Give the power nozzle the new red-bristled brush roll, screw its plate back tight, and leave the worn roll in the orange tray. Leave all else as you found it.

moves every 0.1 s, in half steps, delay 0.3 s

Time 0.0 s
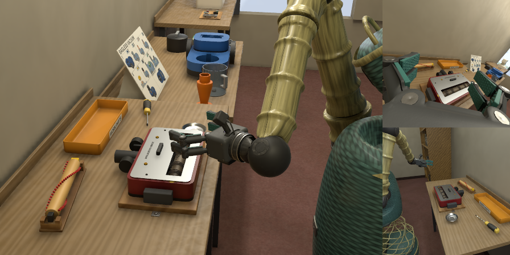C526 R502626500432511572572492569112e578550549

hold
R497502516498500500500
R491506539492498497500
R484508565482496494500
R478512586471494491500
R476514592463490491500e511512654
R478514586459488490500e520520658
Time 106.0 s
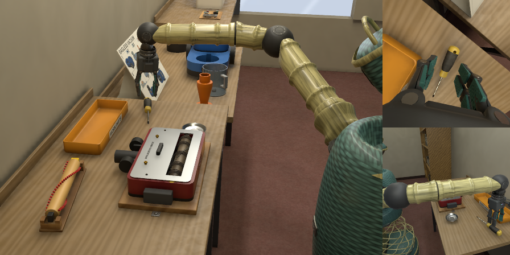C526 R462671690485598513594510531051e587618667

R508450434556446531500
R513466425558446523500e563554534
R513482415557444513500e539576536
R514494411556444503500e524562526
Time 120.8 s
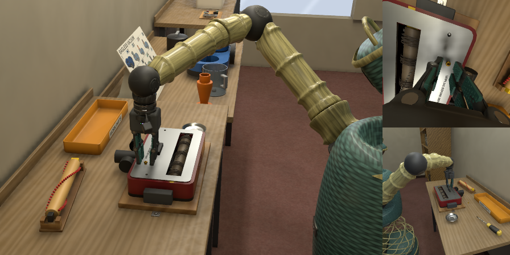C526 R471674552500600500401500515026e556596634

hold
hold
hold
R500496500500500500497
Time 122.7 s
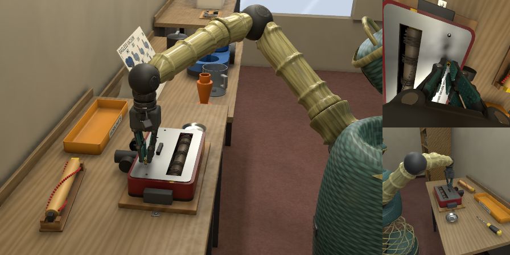C526 R472671552500600500401500515010e557595634

R446486477
R430496470
R425502467
R427508467
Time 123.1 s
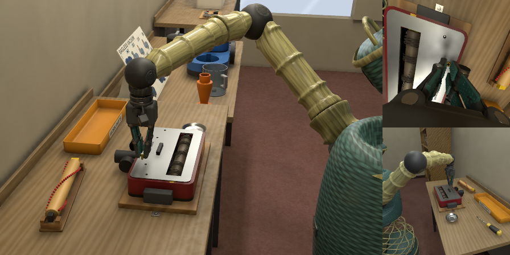C526 R465667549500600500401500515010e553594629

R434526472
R444546477
R461564487
R481574492
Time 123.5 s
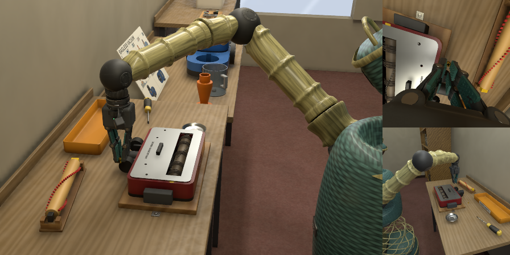C526 R449669543501600500401501515010e541597618

R494570497
R498558500
R500538500
R502524500
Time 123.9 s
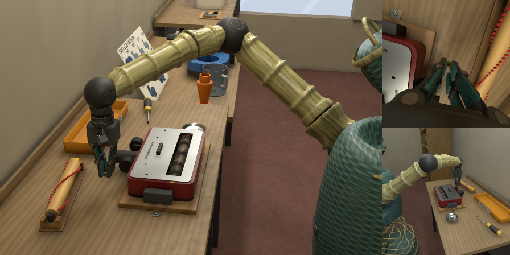C526 R443682541500600500401500515010e534603615

R502514500
R500512500
R500512500
R500512498
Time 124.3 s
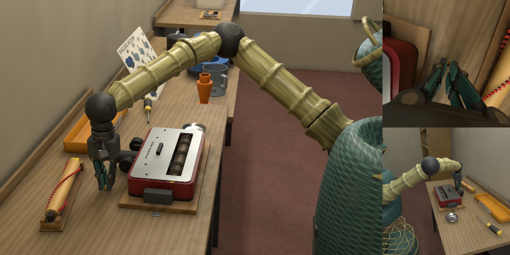C526 R443690541500600500401500515010e532605616

hold
hold
R500502500500500500516
hold
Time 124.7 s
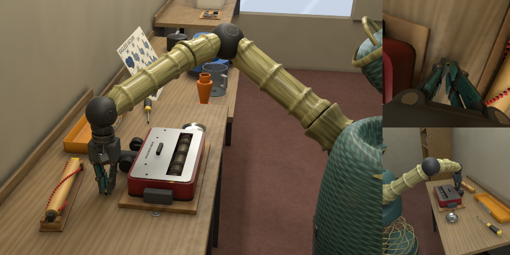C526 R443692541500600500401500515010e532606616

hold
hold
hold
R500494498
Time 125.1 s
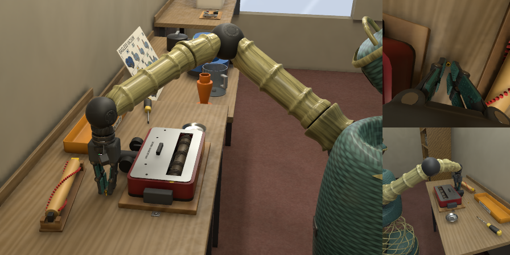C526 R443693541500600500401500515026e532606616

R500488498
R502478500
R500466500
R500444500
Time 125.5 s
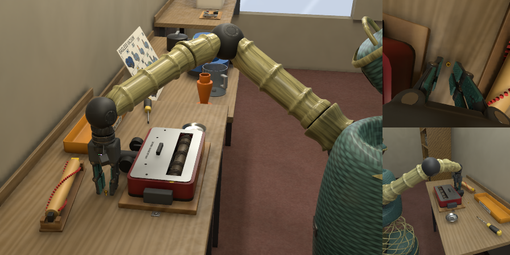C526 R443692541500600500401500515026e532606616

R502426500500500502506
R511408507
R523400516500500502500
R541410532500500502500
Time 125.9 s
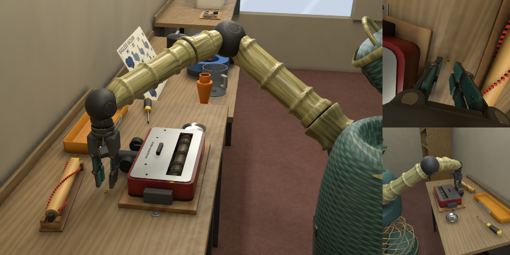C526 R443683541500600500401500515026e535602616

R560430545500500502500
R575456557
R583478563
R587494566502500496500e574496569
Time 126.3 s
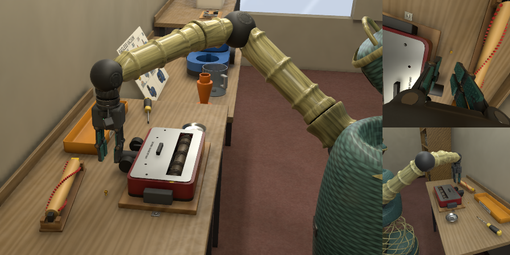C526 R450663546497600500401497515032e546595623

R585504566e573502565
R574512555501500494500
R560518545
R539524532
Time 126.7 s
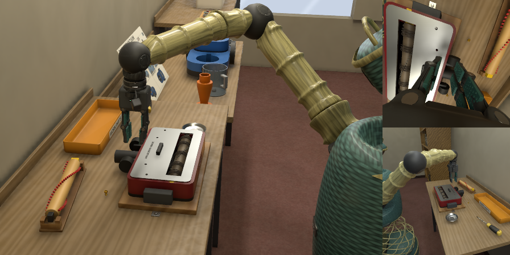C526 R468659559497600500401497515032e563594638

R523524516
R508516505
hold
hold
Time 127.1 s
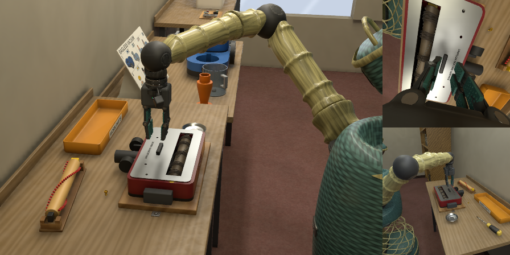C526 R480663568499600500401499515032e571597646

hold
R500514498
R500530498
R500536500
